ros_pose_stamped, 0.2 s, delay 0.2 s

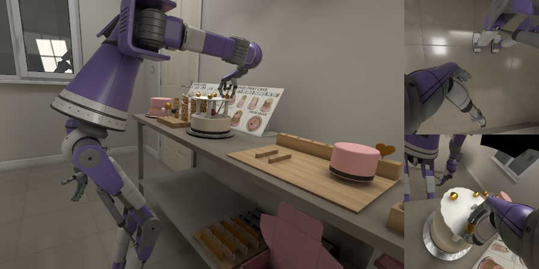R 540 -13 1014, -1 1 -100, -57 82 1, 30, tips 15 24 124, 23 69 125, 6 69 125, -10 41 66. L -192 225 534, -69 -60 -40, -40 -14 90, 96, tips 15 12 123, 21 -106 124, 4 -106 125, -13 -107 122. Base. Camera -232 -890 1079, 56 79 -24, 82 -57 6
right_pose: {position: {x: 0.5397, y: -0.0133, z: 1.0137}, orientation: {x: 0.297, y: -0.955, z: -0.004, w: 0.002}}
right_gripper: {position: 0.0302}
right_thumb: {thumb_x: 0.0147, thumb_y: 0.0242, thumb_z: 0.1243}
right_index: {index_x: 0.0234, index_y: 0.0694, index_z: 0.1255}
right_middle: {middle_x: 0.0062, middle_y: 0.0693, middle_z: 0.1254}
right_ring: {ring_x: -0.0099, ring_y: 0.0405, ring_z: 0.0657}
left_pose: {position: {x: -0.1918, y: 0.2248, z: 0.5339}, orientation: {x: 0.733, y: -0.403, z: -0.186, w: 0.515}}
left_gripper: {position: 0.0960}
left_thumb: {thumb_x: 0.0151, thumb_y: 0.0120, thumb_z: 0.1231}
left_index: {index_x: 0.0211, index_y: -0.1057, index_z: 0.1242}
left_middle: {middle_x: 0.0040, middle_y: -0.1062, middle_z: 0.1253}
left_ring: {ring_x: -0.0125, ring_y: -0.1069, ring_z: 0.1216}
base: {forward: 0.0000, left: 0.0000, turn_left: 0.000}

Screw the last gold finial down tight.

right_pose: {position: {x: 0.5400, y: -0.0131, z: 1.0137}, orientation: {x: 0.296, y: -0.955, z: -0.002, w: 0.002}}
right_gripper: {position: 0.0137}
right_thumb: {thumb_x: 0.0158, thumb_y: 0.0378, thumb_z: 0.1218}
right_index: {index_x: 0.0230, index_y: 0.0601, index_z: 0.1236}
right_middle: {middle_x: 0.0062, middle_y: 0.0602, middle_z: 0.1231}
right_ring: {ring_x: -0.0099, ring_y: 0.0404, ring_z: 0.0652}
left_pose: {position: {x: -0.1917, y: 0.2248, z: 0.5338}, orientation: {x: 0.734, y: -0.404, z: -0.185, w: 0.514}}
base: {forward: 0.0001, left: 0.0001, turn_left: 0.000}
